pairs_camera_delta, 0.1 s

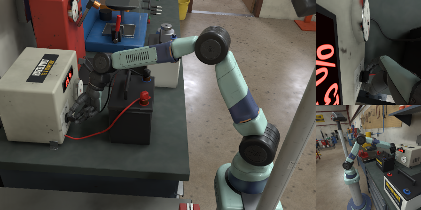R -311 44 1149, -63 72 -29, 11 45 88, 37, tips 15 21 124, 24 72 125, 6 73 125, -10 43 56, -22 42 51. Camera 824, 6 -80 -60

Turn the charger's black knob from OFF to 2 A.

position x=-1 y=+0 z=+0 rotation rx=-0.8 ry=+0.0 rz=-0.1 grip=-15 thumb thumb_x=+2 thumb_y=+18 thumb_z=-4 index index_x=-1 index_y=-9 index_z=-2 middle middle_x=+0 middle_y=-9 middle_z=-2 ring ring_x=+0 ring_y=+0 ring_z=+0 little little_x=+1 little_y=-1 little_z=+0
